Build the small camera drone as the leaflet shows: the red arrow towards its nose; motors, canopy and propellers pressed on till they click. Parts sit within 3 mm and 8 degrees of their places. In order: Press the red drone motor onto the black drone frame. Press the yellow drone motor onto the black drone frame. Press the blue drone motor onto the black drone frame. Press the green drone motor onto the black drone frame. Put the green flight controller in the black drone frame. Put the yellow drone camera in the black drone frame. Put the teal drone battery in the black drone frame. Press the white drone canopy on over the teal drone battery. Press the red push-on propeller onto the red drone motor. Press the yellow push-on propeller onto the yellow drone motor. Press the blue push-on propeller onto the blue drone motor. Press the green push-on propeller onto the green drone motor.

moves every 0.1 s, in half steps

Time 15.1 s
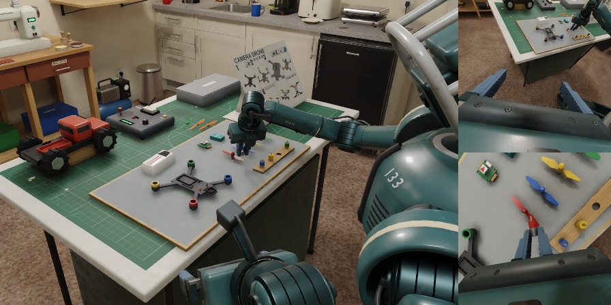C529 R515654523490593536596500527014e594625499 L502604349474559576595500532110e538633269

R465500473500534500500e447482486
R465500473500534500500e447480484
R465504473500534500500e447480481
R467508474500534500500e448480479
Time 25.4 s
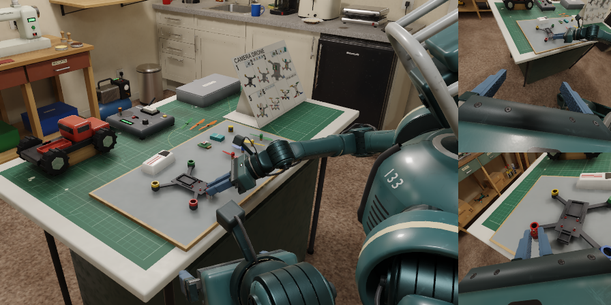C529 R491650464414551500500500600015e604630500 L502604349474559576595500532110e537633269

R500500500501498501500
hold
hold
R487502499
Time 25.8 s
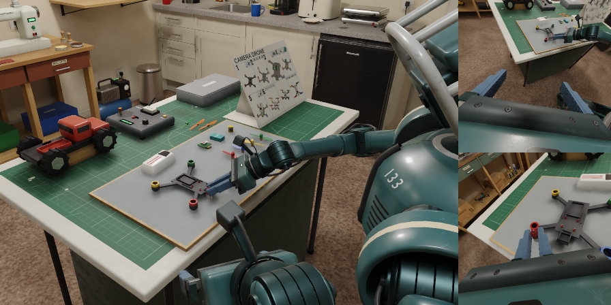C529 R491650464414551500500500600015e604630500 L502604349474559576595500532110e537633269

R474502498
R462504497
R456504497e461498489
R463504499
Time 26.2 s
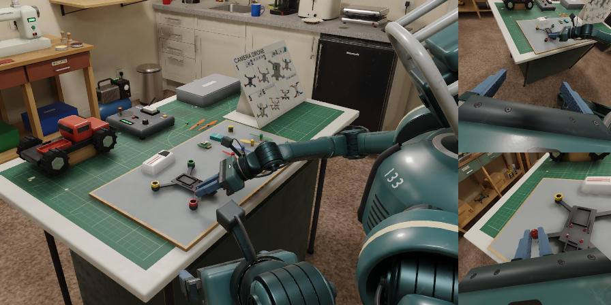C529 R482651464414551500500500600015e597630498 L502604349474559576595500532110e537633269

R476506499
R487508499
R496510502
R500512500
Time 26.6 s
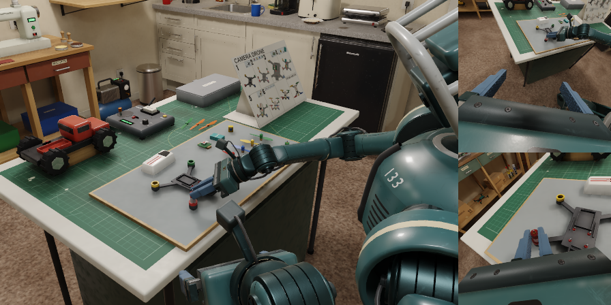C529 R480653464414551500500500600015e595631496 L502604349474559576595500532110e538633269

R501512499
R501508499
hold
hold
hold
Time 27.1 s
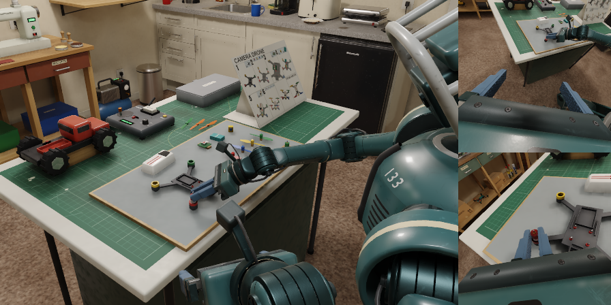C529 R480654464414551500500500600015e595632496 L502604349474559576595500532110e538633269

R500508500
R500516500
R500520500
R500520500
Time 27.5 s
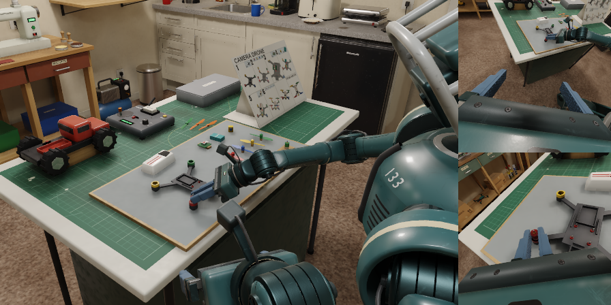C529 R480656464413550500500500600015e595633496 L502604349474559576595500532110e538633269

R500528500500500497500
R501534501
R501534501
hold
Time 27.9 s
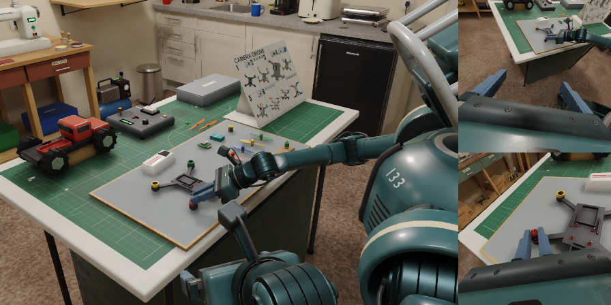C529 R480656464413548500500500600014e596634495 L503604349474559576595501532110e538633269

hold
R501516501
R501504501500500492514
R501502501
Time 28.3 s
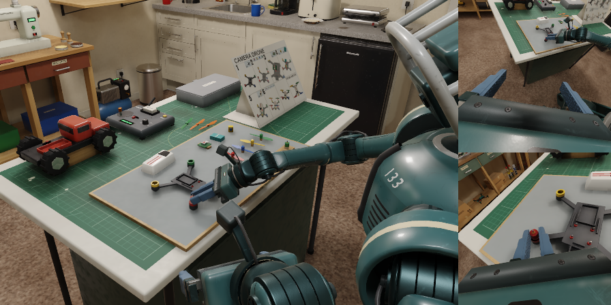C529 R480656464414551500500500600022e596633495 L502604349474559576595500532110e538633269

hold
hold
R499496499
R499486499
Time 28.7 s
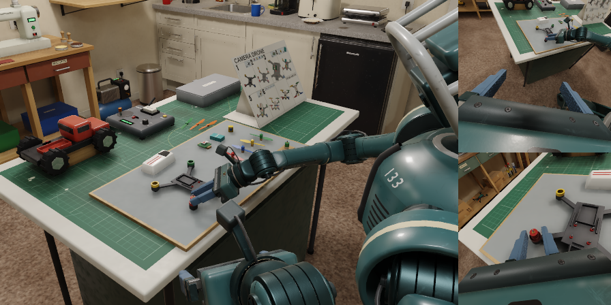C529 R480656464414552500500500600028e595633495 L502604349474559576595500532110e537633269

R500476500
R504470504
R512470511
R529476530499504499500
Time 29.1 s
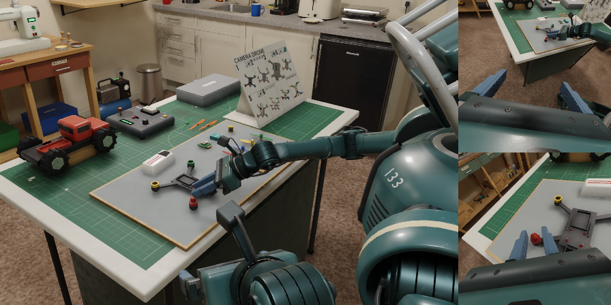C529 R482650466414552500500500600028e596630497 L502604349474559576595500532110e538633269

R546484551498506496510e546470529
R559490563500508494500e562464533
R566492573498512493500e570464530
R571496577497512492500e576462524
